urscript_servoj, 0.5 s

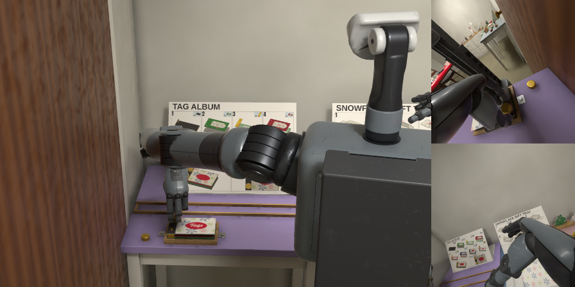R joints 17 45 8 127 -111 69 -113, 490 -92 1213, 12 85 -50, 99 -15 -1, 96, tips 17 -13 122, 29 106 123, 6 107 125, -18 107 121. L joints 42 65 -54 34 -90 106 -2, 439 546 855, 1 2 -100, 91 41 2, 30, tips 16 -23 123, 26 -70 125, 6 -70 125, -13 -40 66. Torso joints 702. Base. Camera -1015 39 1787, 88 23 -42, 25 -97 -1
servoj([0.3014, 0.7850, 0.1312, 2.2239, -1.9338, 1.1980, -1.9655]) # right
rq_move(0) # right
set_thumb([0.017, -0.013, 0.122]) # right
set_index([0.029, 0.106, 0.123]) # right
set_middle([0.006, 0.107, 0.125]) # right
set_ring([-0.018, 0.107, 0.121]) # right
servoj([0.7290, 1.1273, -0.9430, 0.5890, -1.5786, 1.8549, -0.0391]) # left
rq_move(174) # left
set_thumb([0.016, -0.023, 0.123]) # left
set_index([0.026, -0.070, 0.125]) # left
set_middle([0.006, -0.070, 0.125]) # left
set_ring([-0.013, -0.040, 0.066]) # left
set_torso([0.702])
set_base([0.000, 0.000, 0.0000])

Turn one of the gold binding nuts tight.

servoj([0.3013, 0.7845, 0.1308, 2.2230, -1.9335, 1.1976, -1.9664]) # right
servoj([0.7051, 1.1138, -0.8970, 0.5217, -1.5047, 1.8506, 0.0872]) # left
rq_move(173) # left
set_thumb([0.017, -0.024, 0.123]) # left
set_index([0.025, -0.070, 0.125]) # left
set_middle([0.006, -0.071, 0.125]) # left
set_base([0.000, 0.000, -0.0001])
